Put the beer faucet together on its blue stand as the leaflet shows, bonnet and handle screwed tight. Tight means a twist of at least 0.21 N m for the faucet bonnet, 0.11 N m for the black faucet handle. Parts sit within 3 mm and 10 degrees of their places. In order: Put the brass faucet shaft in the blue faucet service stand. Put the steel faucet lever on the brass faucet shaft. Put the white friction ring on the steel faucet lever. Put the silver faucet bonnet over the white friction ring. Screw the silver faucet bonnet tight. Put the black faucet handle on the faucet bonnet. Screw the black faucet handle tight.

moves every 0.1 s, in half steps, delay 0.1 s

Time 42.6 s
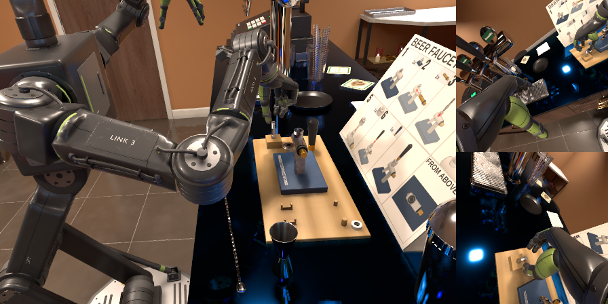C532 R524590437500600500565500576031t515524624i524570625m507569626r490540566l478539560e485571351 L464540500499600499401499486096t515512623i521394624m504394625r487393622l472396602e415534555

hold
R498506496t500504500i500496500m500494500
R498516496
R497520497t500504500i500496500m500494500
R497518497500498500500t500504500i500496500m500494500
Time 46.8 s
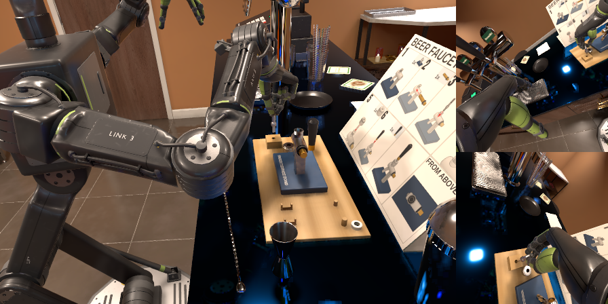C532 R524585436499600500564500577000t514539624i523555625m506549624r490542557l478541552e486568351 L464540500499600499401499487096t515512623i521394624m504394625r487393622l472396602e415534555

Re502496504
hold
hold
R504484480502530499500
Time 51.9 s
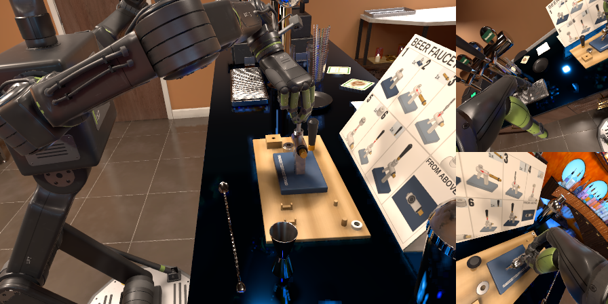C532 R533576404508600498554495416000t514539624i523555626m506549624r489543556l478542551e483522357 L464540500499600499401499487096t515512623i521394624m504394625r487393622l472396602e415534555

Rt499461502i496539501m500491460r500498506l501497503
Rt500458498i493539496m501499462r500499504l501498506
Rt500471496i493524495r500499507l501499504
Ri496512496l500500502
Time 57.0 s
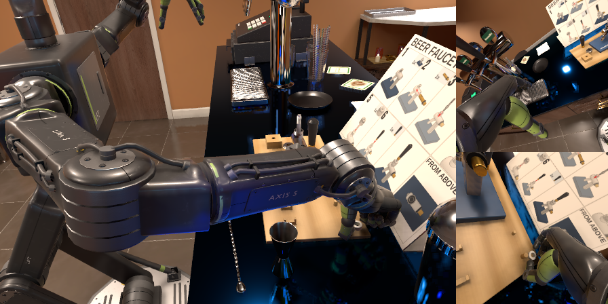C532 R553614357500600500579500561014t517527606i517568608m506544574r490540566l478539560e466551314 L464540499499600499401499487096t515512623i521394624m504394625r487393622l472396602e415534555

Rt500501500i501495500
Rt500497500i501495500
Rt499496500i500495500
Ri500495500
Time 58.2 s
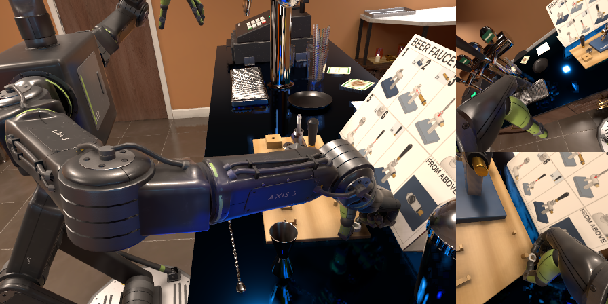C532 R553614357500600500579500561009t517526606i519557607m506544574r490540566l478539559e466551314 L464540499499600499401499487096t515512623i521394624m504394625r487393622l472396602e415534555

Rm500500497r500500497
Rm500500497l501500498
Rm500500497r500500497l500500498
R498496501
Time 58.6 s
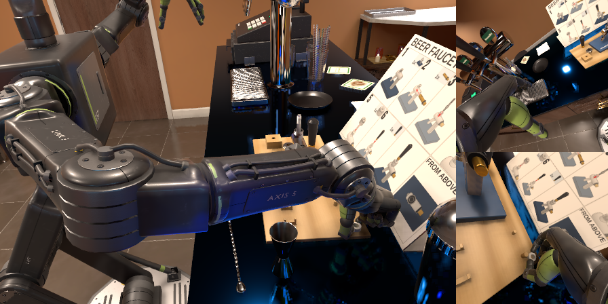C532 R553613357500600500579500561008t518528607i519557608m506544569r490540562l479539556e466551314 L464540499499600499401499487096t515512623i521394624m504394625r487393622l472396602e415534555

R498490501m500500497r500501497l500500498
R498476501
R498458501i500495497m500501498l501501498
R493442514e497476499
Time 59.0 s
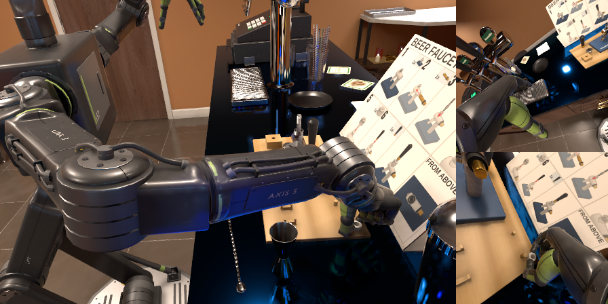C532 R553612357500600500579500561008t518528607i519558609m506544566r490541559l479540554e465551314 L464540499499600499401499486096t515512623i521394624m504394625r487393622l472396602e415534555

R484430538m500501499r500501499l500501499e496466500
R476428559502500499500e502464505
R471434572e504464509
R470438579
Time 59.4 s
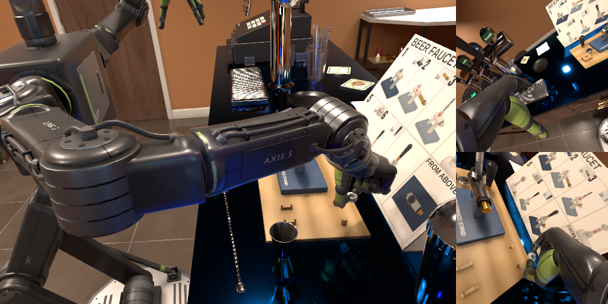C532 R550598364500600500579500561009t518528607i518558609m506545565r490542558l478541553e465544313 L464540499499600499401499486096t515512623i521394624m504394625r487393622l472396602e415534555

R469438582
R468442580
R467440583
R468442580502500499500
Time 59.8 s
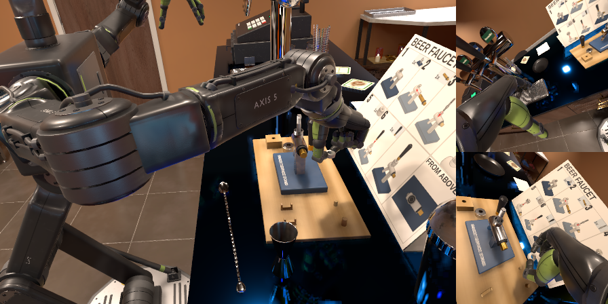C532 R544585381500600500579499561009t518528607i518558609m506545565r490542558l478541552e466537317 L464540499499600499401499487096t515512623i521394624m504394625r487393622l472396602e415534555

R470446575e513464529
R473456567e514464531
R474466560
R481484546t498502499
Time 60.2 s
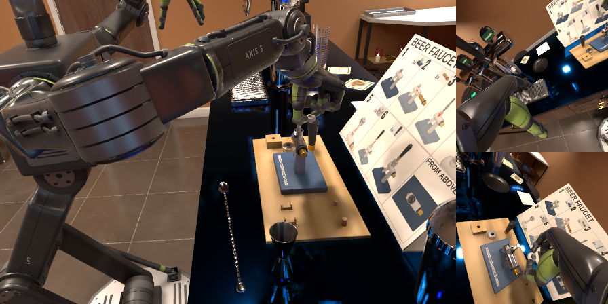C532 R537574398501600501579499561009t518528607i518558609m506545565r490542558l478541552e469530323 L464540499499600499401499487096t515512623i521394624m504394625r487393622l472396602e415534555

R487508530
R491516515
hold
R497500499
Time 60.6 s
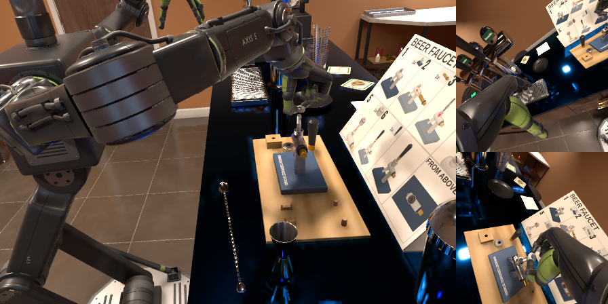C532 R535575405501600501579499561008t516528607i518558609m506545565r490542558l478541552e472528326 L464540500499600499401499487096t515512623i521394624m504394625r487393622l472396602e415534555

R497498499501500497500
hold
R497498499500500500500
R497500497497500499500
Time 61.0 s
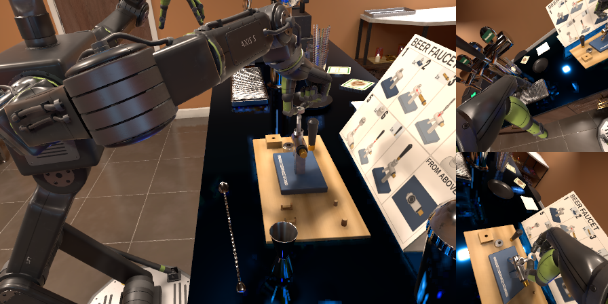C532 R534575405502600501579498561008t516528607i518558609m506545565r490542558l478541552e471529326 L464540499499600499401499487096t515512623i521394624m504394625r487393622l472396602e415534555

R497504497497500497500
R497508497496500495500
R497512499
R497516499
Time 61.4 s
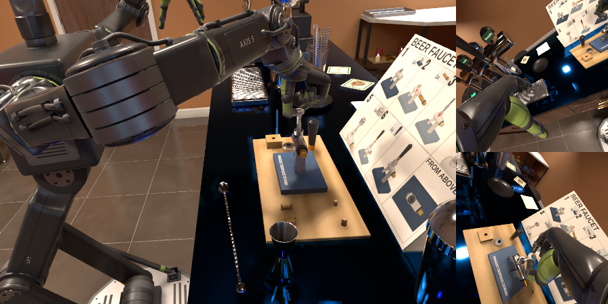C532 R534576405503600499579498561008t516528607i518558609m506545565r490542558l478541552e471528326 L464540500499600499401499486096t515512623i521394624m504394625r487393622l472396602e415534555

R497524499
R499526498
R497528499
R497524499
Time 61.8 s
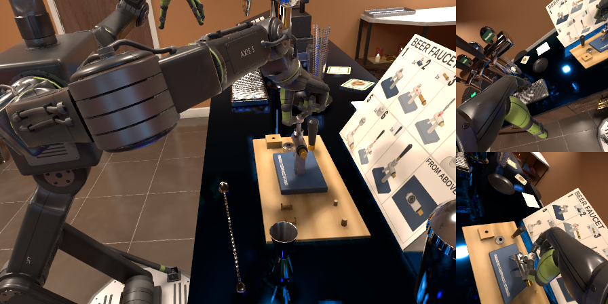C532 R534581405504600499579498561008t516528607i518558609m506545565r490542558l478541552e472530326 L464540500499600499401499486096t515512623i521394624m504394625r487393622l472396602e415534555

R497518499e501500502
R497512497
hold
Rt501501498
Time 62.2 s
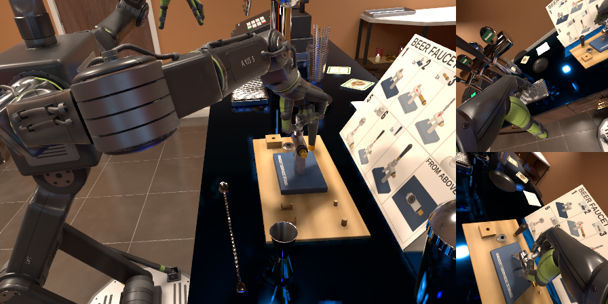C532 R534585405504600499579498561008t516528607i518557608m506545564r490542558l478541552e472531326 L464540499499600499401499486096t515512623i521394624m504394625r487393622l472396602e415534555

Rt501500499i501496498m500499501r500500501
Rm500499502l500500501
hold
Rt499501499r500500501
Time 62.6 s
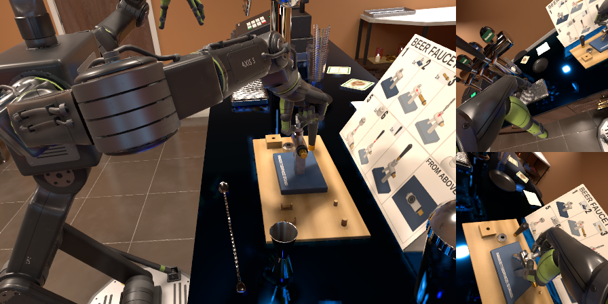C532 R534586405503600499579498561009t517527607i519557608m506544565r490542558l478541553e472531326 L464540499499600499401499487096t515512623i521394624m504394625r487393622l472396602e415534555

Rt500499503i500500503m500499504
Rt502490512i498517515m499501524r500500502l501500501
Rt499475517i499535518m498519548l501500502
Rt500467513i504541511m499552553r500500504l500500502
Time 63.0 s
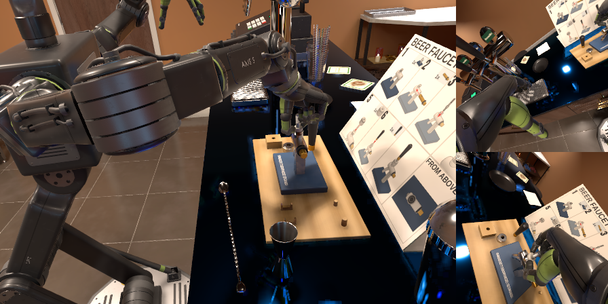C532 R534586405504600499579498561012t518525611i518561614m506542573r490542559l478541554e472531326 L464540500499600499401499487096t515512623i521394624m504394625r487393622l472396602e415534555

Rt499474505i504529501m500561533r499501504
R497504499t498484499i506514497m502547512r500500502l500500502
Ri503506499r500500502
Rl500500502
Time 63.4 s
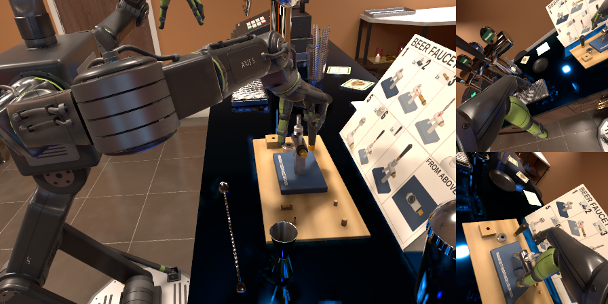C532 R534586405503600499579498561096t517491624i522603625m505601626r490542563l478541556e472531326 L464540499499600499401499486096t515512623i521394624m504394625r487393622l472396602e415534555

R497496499t499504501i501498501m500497500r500498502l501498503
R497478499t500511501i500484501m500487500
R497452499t500514501r500499501
R497424499500502500500t500512500i500489500m500488500
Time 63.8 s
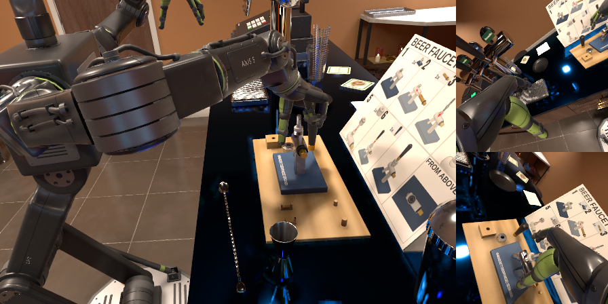C532 R534584405504600499579498561092t515493624i524600626m506601625r490540566l479539559e472531326 L464540499499600499401499487096t515512623i521394624m504394625r487393622l472396602e415534555

R497404499497506499500t500511500i500489500m500488500
R498392501495508498500t500512500i500488500m500488500e492450521
R497392503495510498500t500513500i500489500m500488500e493446527
R495432522495510498500t500510500i500495500m500494500e502460534
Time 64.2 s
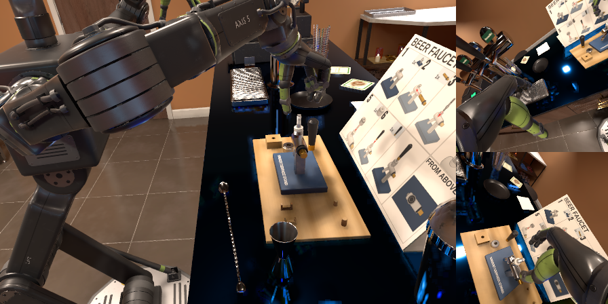C532 R534565405504600497581498558059t515509625i523582626m506584625r490540566l479539560e470523328 L464540499499600499401499486096t515512623i521394624m504394625r487393622l472396602e415534555

R492494545496510500500t500503500i500496500m500495500e516480541
R494548555496510500500t500502500m500496500e524494544
R493580553497510497500m500498500e528506542
R493594552497510497500t499500500m500499500e529512544
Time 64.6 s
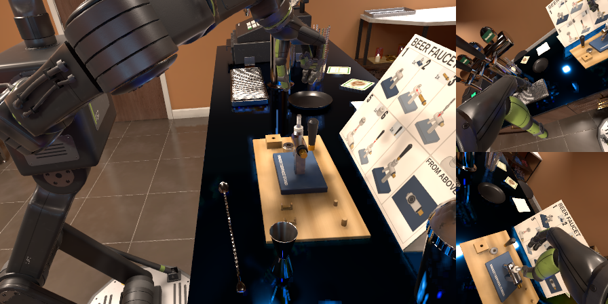C532 R533561413504600493585500552043t515517625i523575626m506576625r490540566l479539560e473518336 L464540500499600499401499486096t515512623i521394624m504394625r487393622l472396602e415534555

R491596548497510497500t500502500i500498500m500499500
R491592544495508498500t500501500i500499500
R493590538495508498500
R496580526497508499500i500501500
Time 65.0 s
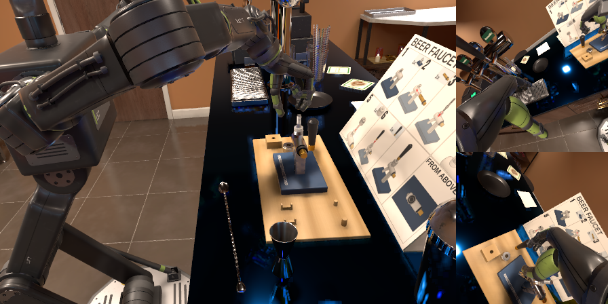C532 R532582424505599489589500546040t515519625i523573625m506574625r490540566l479539560e479521346 L464540500499600499401499487096t515512623i521394624m504394625r487393622l472396602e415534555

R497570512499506498500e518526525
R497556503e512520517
R496544500
R497528497
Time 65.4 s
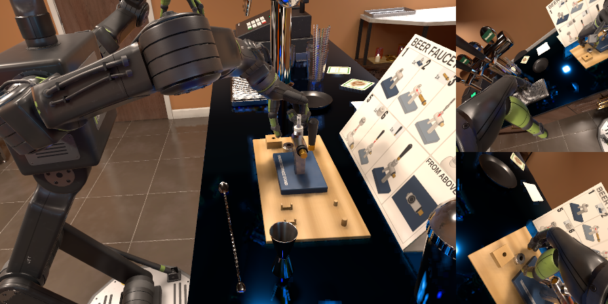C532 R532598428506599487591500542040t515519625i523574626m506574625r490540566l479539560e484527353 L464540500499600499401499486096t515512623i521394624m504394625r487393622l472396602e415534555

hold
hold
hold
hold
hold
